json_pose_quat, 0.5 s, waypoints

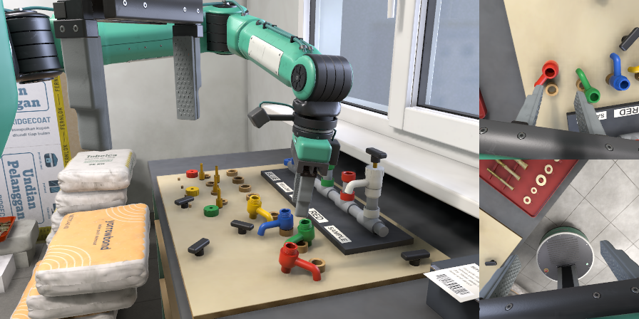R 557 -39 344, 0 0 -100, 0 -100 0, 110. L 584 318 138, -13 1 -99, -38 92 6, 43. Base. Camera 760 -305 403, -40 87 -28, 91 41 -2
{"right": {"position": [0.557, -0.039, 0.344], "rotation": [0.001, 1.000, 0.000, -0.001], "gripper": 0.110}, "left": {"position": [0.584, 0.318, 0.138], "rotation": [0.066, 0.194, -0.979, -0.016], "gripper": 0.043}, "base": [0.000, 0.000, 0.000]}

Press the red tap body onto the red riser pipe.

{"right": {"position": [0.558, -0.039, 0.344], "rotation": [0.001, 1.000, 0.000, -0.002]}, "left": {"position": [0.581, 0.300, 0.092], "rotation": [0.074, -0.037, -0.997, -0.001]}}
